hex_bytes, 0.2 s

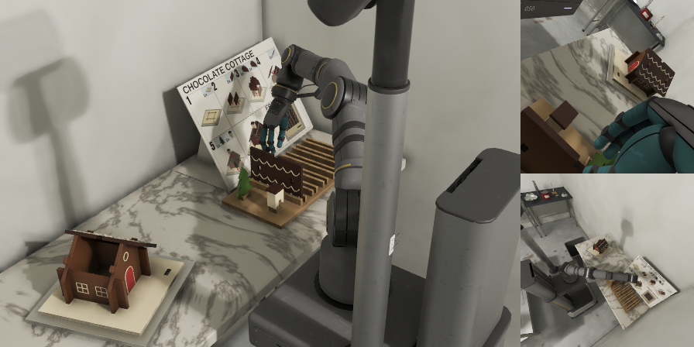R 15 796 1387, 0 100 0, -63 0 -78, 18, tips 13 24 105, 18 55 105, 3 55 105. Base. Camera 946, -2 53 85, 100 3 0

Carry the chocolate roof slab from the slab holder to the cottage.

8007FD8057FD7FB7EDC5F800800800800800800800800800800800800
